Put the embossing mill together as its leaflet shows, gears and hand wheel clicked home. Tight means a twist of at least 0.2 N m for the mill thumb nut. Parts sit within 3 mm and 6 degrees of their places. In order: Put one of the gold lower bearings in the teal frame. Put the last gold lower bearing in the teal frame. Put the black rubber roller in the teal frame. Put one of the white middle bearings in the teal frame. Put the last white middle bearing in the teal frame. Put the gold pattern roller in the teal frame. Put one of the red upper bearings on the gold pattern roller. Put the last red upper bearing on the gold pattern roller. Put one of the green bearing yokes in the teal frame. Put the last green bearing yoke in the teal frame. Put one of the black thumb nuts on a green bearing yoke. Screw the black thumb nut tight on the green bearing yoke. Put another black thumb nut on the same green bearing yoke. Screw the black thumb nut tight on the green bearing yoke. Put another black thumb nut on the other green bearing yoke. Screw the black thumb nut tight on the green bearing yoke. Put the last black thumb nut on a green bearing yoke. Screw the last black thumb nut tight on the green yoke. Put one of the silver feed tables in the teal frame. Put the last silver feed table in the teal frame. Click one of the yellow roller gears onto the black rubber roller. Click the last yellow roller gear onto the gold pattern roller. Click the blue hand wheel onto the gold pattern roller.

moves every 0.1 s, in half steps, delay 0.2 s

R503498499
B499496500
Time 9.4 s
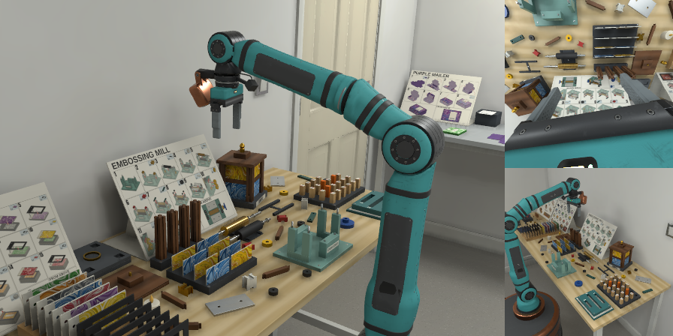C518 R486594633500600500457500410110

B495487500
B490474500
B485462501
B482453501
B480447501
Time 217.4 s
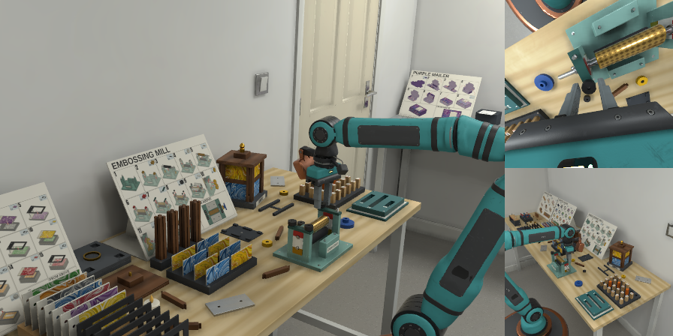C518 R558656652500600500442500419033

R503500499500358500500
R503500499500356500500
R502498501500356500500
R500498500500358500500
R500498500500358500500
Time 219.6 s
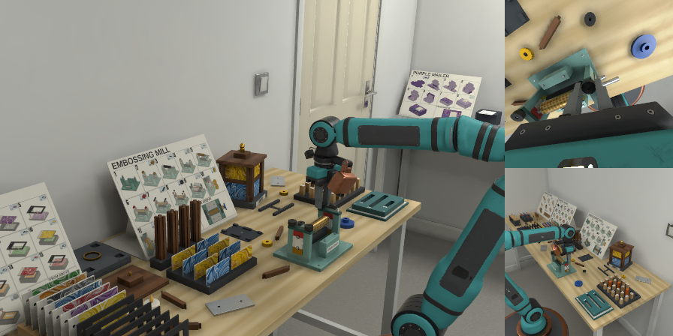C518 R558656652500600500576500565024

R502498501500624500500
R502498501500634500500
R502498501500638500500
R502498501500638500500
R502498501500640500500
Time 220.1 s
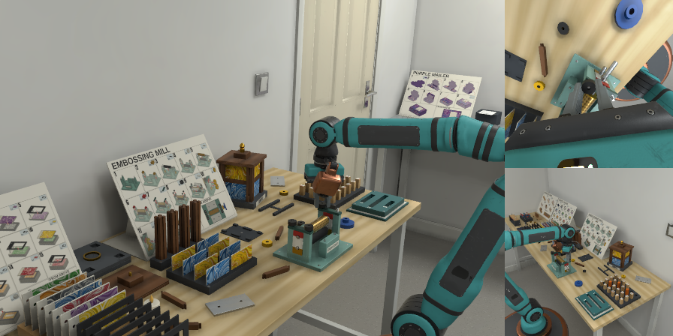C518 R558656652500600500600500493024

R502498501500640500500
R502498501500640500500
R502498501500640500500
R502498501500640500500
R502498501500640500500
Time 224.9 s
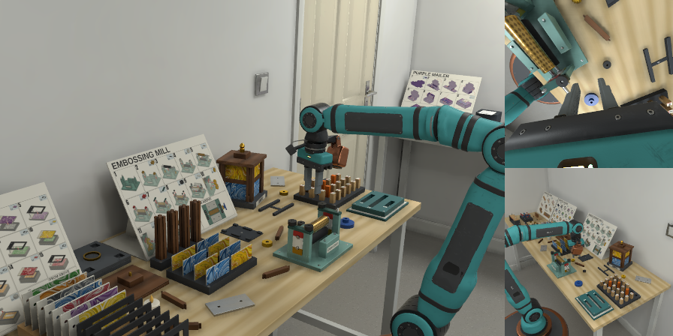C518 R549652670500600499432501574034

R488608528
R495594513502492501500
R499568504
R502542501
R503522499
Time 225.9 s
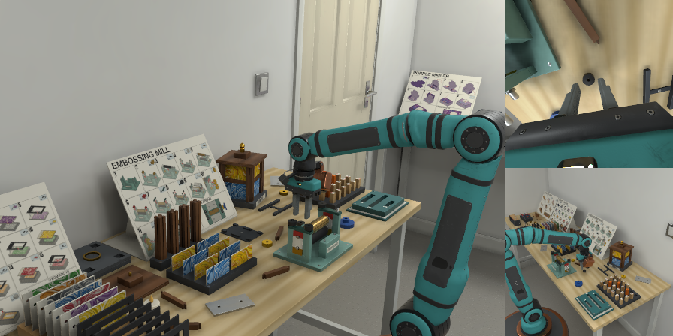C518 R546675677500600500424500565034

R499536496
R499542496
R501534498
R503520499
R503510499
hold
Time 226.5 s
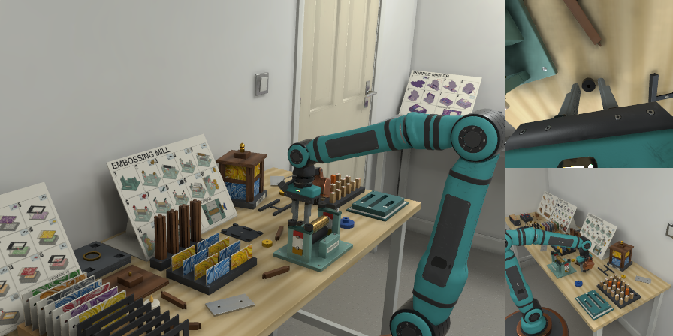C518 R546682677500600500424500565034

hold
R500498500500500500466
hold
hold
hold
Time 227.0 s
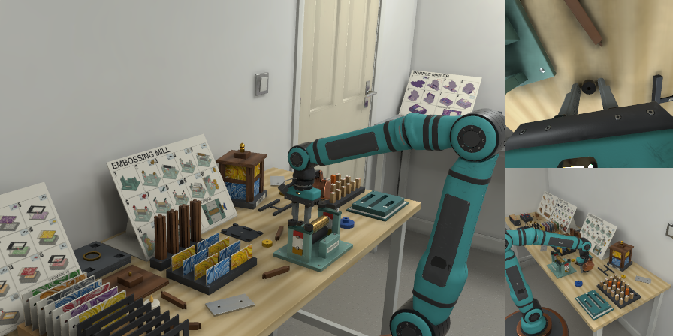C518 R546683677500600500424500565024

hold
hold
R503450499
R504400495
R511362487500492500500
R518354474500484500500
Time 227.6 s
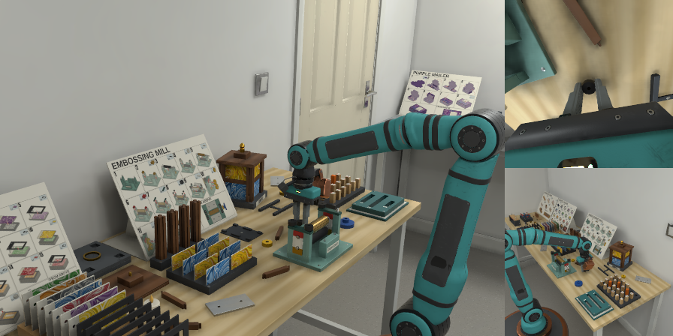C518 R546676677500600500424500565023

R534366452500466500500
R548382430500450500500
R567408407500434500500
R576432391500422500500
R584456383500416500500
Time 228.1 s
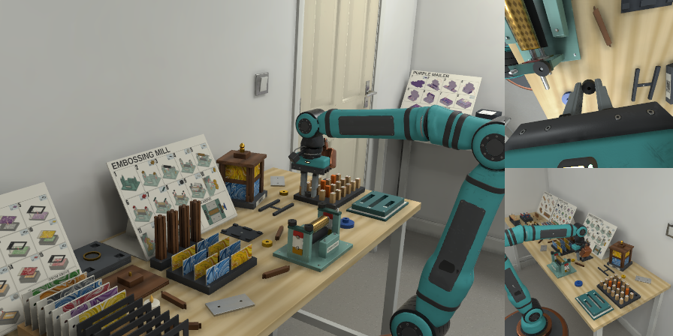C518 R554649664500600500408499538023

R582476382498416499500
R567504405498432499500
R549530433498450499500
R528538461498472499500
R513532481
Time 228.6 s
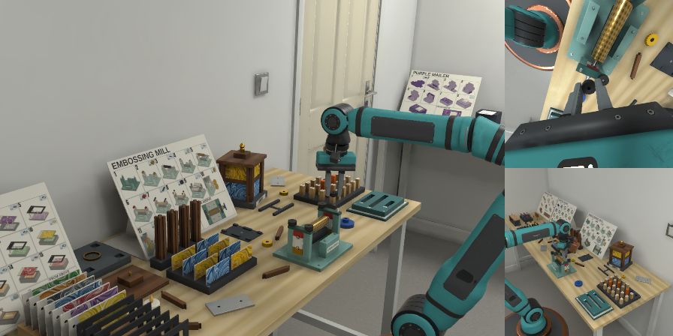C518 R568648645500600500401500490023

R505520493
R501510498500498500500
hold
hold
hold
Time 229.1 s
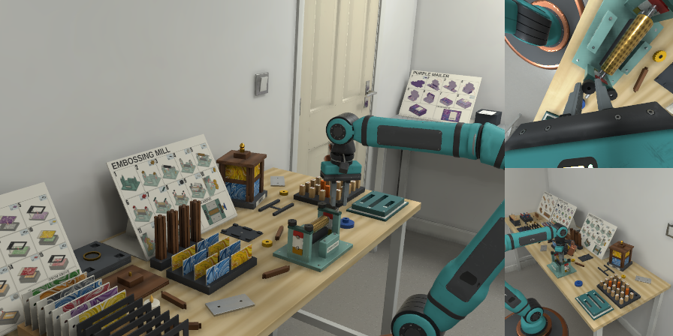C518 R569651643500600500401500486023

R500500500
R500502500
R500504500
R500506500
R500510500
R502510501
R502512501
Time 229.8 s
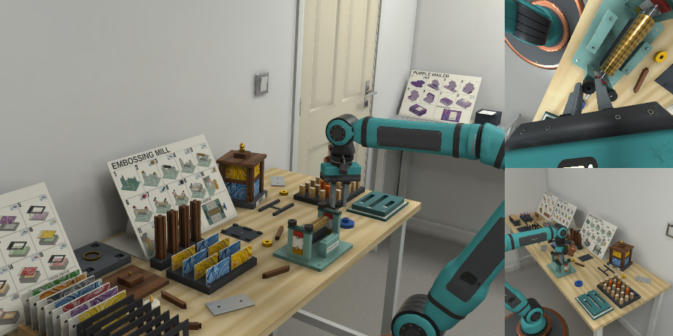C518 R569653643500600500401500486023

R502510501
R500510500
R500508500
hold
hold
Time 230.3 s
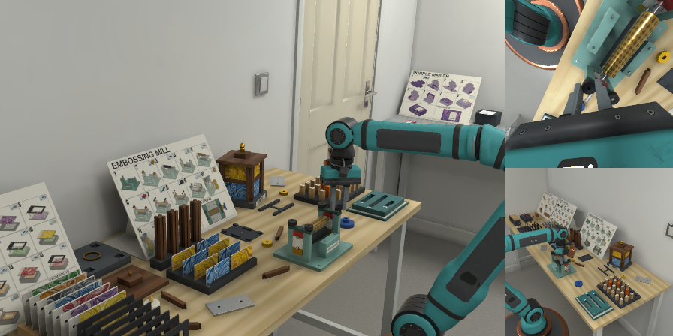C518 R569655643500600500401500486023

R500502500500544500500
R500502500500588500500
R500502500500622500500
R500502500500634500500
R501502498500638500500
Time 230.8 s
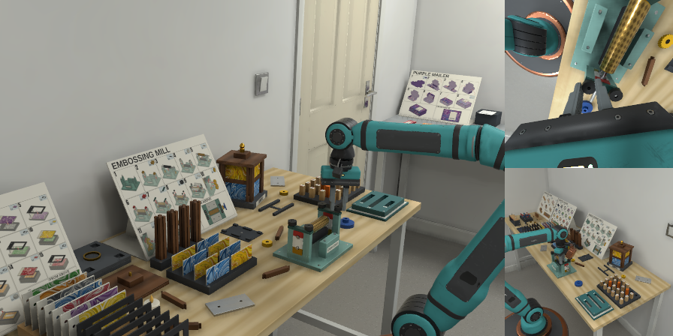C518 R569655643500600500403500523023

R503502499500640500500
R503502499500640500500
R503502499500640500500
R503502499498638499500
R503502499498632499500
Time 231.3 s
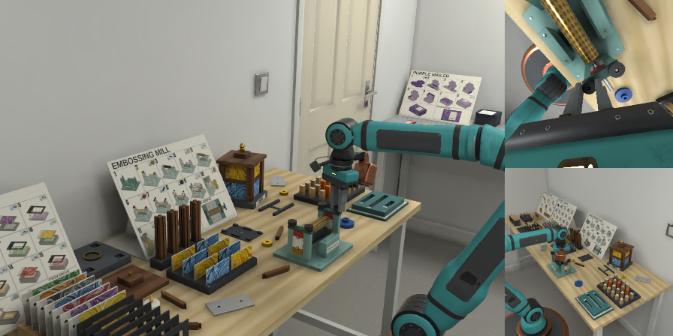C518 R569655644499600500466500594023

R503502499498600499500
R503502499498564499510
hold
hold
hold
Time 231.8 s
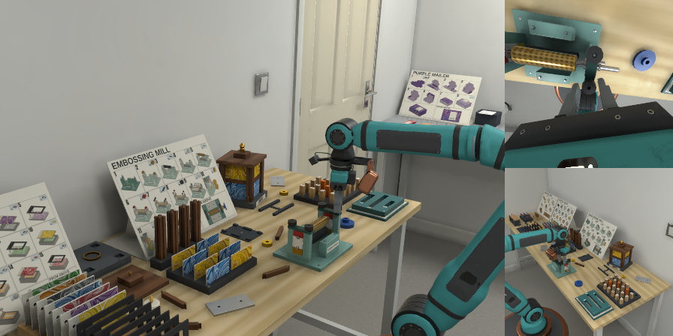C518 R569655643500600500531500595033

hold
hold
R500498500500456500500
R500498500502414501500
R500498500502380501500
R501498498500368500500
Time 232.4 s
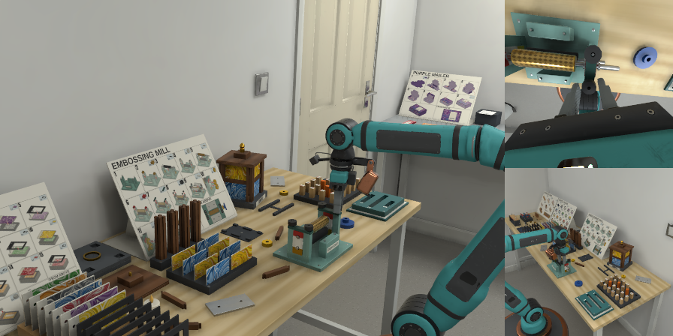C518 R569655643500600499520501598033

R501498498500364500500
R500498500500364500500
R502498501502364501500
R502500501502364501500
R503500499500364500500
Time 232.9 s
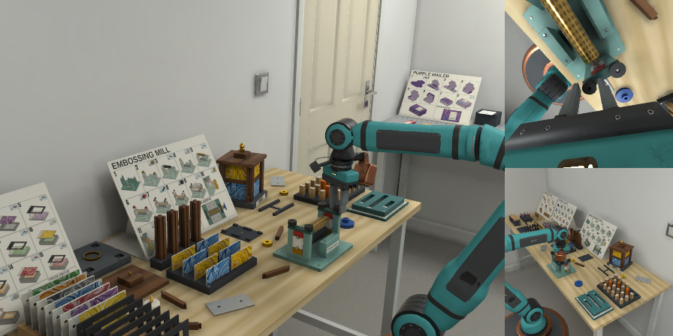C518 R569655643500600499433500574033

R501500498500364500500
R500498500500364500500
R500498500499362502500
R500498500499362502500
R500498500499364502500
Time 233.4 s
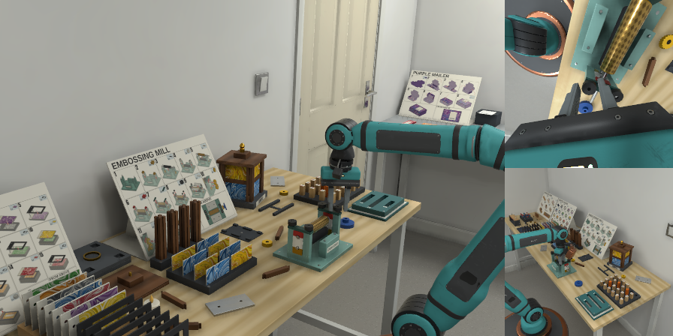C518 R569655643500600500401500485033

R502498501500364500500
R502498501500364500500
R502500501500364500500
R500500500499364502500
R501500498499364502500
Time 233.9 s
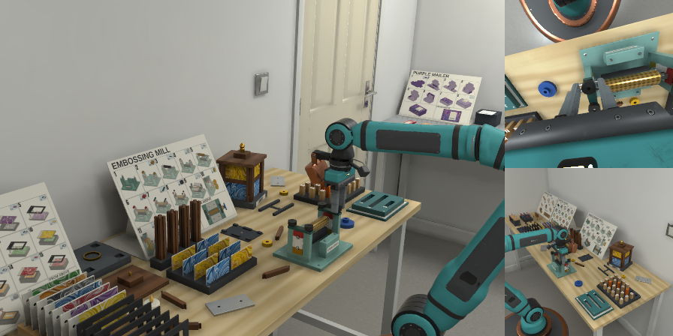C518 R569655643500600500458500409033

R501498498499364502500
R500498500500364500500
R502498501500364500500
R502498501500364500500
R502498501500370500500
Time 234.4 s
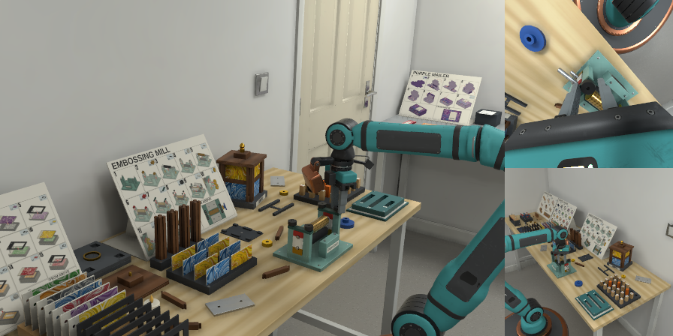C518 R569655643500600500551500414033

R500498500500406500500
hold
hold
R500500500500496500467
hold
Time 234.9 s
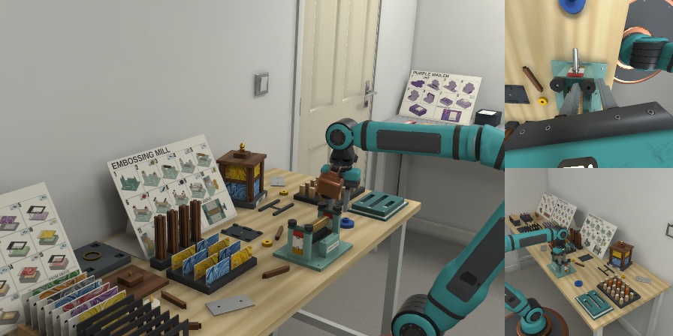C518 R569655643500600500595500468033

hold
hold
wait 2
R503500499500542500500
R503500499500586500500
R503500499500620500500
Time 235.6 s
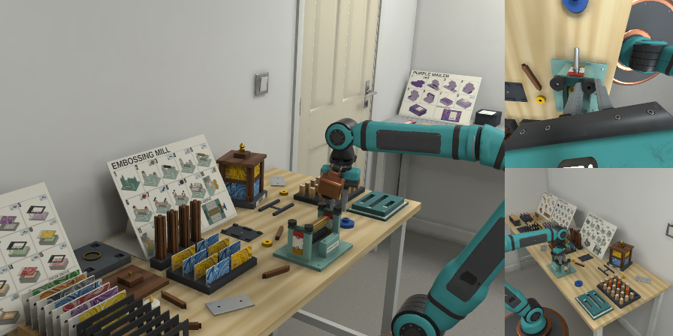C518 R569655643500600500591500458023

R503500499500630500500
R503500499500634500500
R503500499500636500500
R503500499500636500500
R503500499500636500500
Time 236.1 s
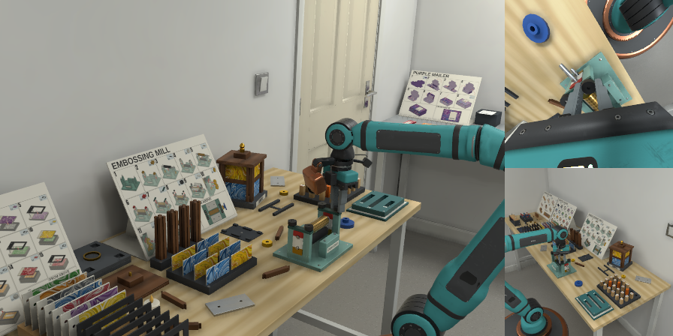C518 R569655644500600500530500405023

R503500499500636500500
R503500499500636500500
R503500499500636500500
R503500499500636500500
R501500498500636500500
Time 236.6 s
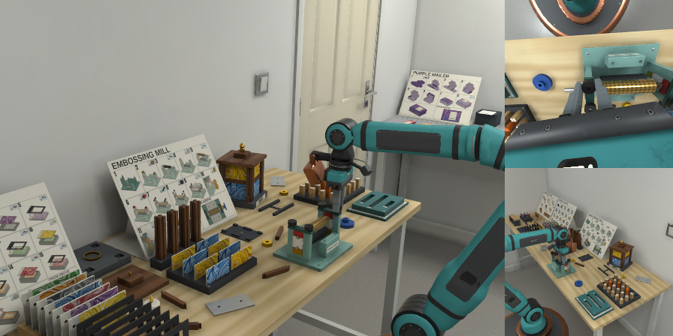C518 R569655644500600500431500428023

R501500496498636499500
R501500496498636499500
R501500496498636499500
R501500496500636500500
R501500496500636500500
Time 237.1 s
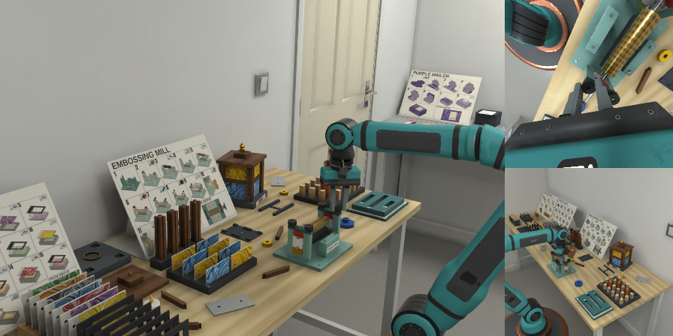C518 R569655644500600500401500516023

R501500498500636500500
R501500498498636499500
R501500498498636499500
R501500498498636499500
R501500498500634500500
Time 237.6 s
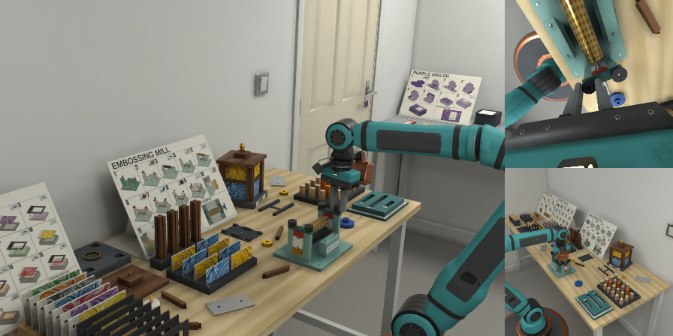C518 R569655644500600500450500586023

R501500498500628500500
R501500498500598500500
R501500498500562500510
hold
hold
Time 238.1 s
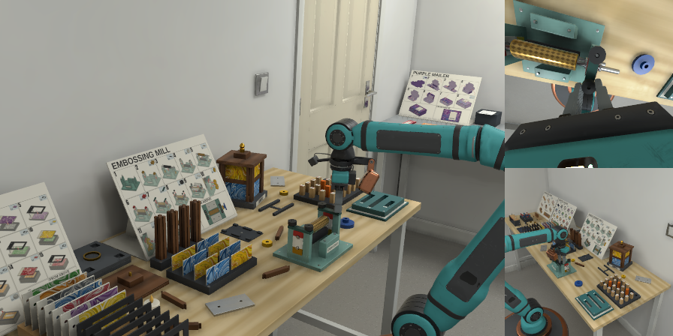C518 R569655644500600500527500596023

hold
hold
hold
hold
R500498500
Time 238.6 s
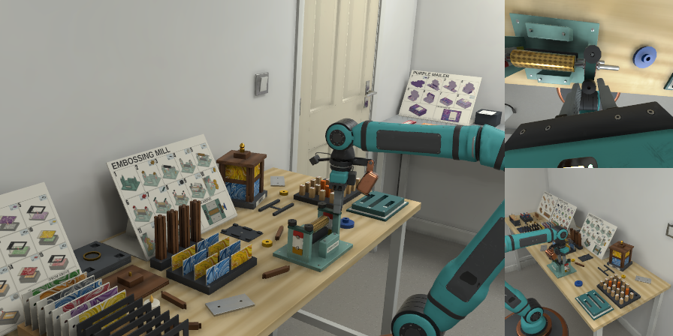C518 R569656643500600500531500595033

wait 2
R500498500499458502500
R500498500499416502500
R500498500500382500500
R500500500500372500500
R502500501500368500500
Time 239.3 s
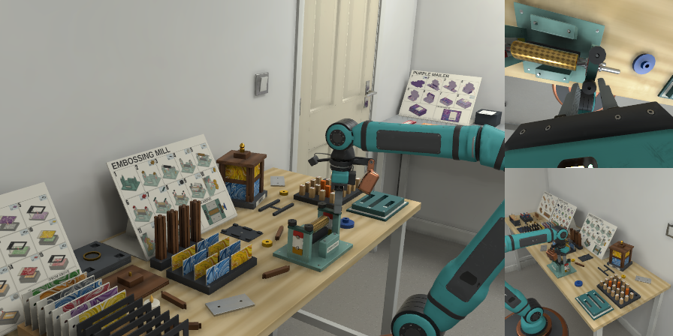C518 R569655643499600500504500600033

R503500499500368500500
R503498499502368501500
R501498498502368501500
R500498500502368501500
R500498500500368500500
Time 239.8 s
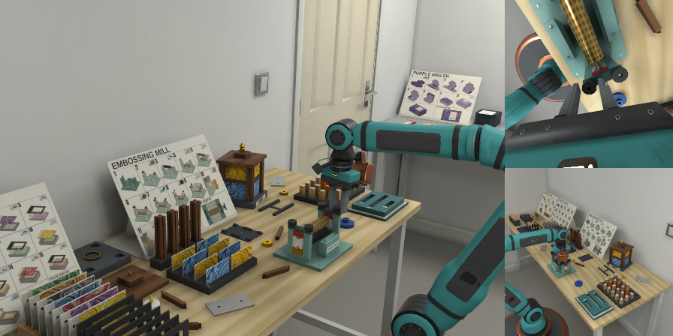C518 R569656643500600500421500562033

R500498500500368500500
R500498500500368500500
R502500501499368502500
R502500501499368502500
R502500501499368502500
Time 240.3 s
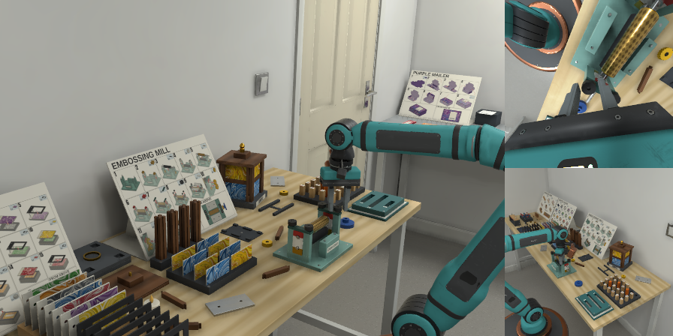C518 R569655643500600500407500463033

R501498498500368500500
R501498498502368501500
R500498500500368500500
R502498501499368502500
R502498501500368500500
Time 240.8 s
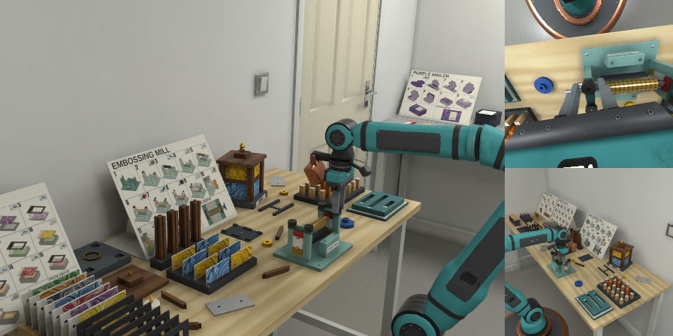C518 R569655643500600500476500403033

R500498500499368502500
R500500500500374500500
R500500500500410500500
R500500500500450500500
hold
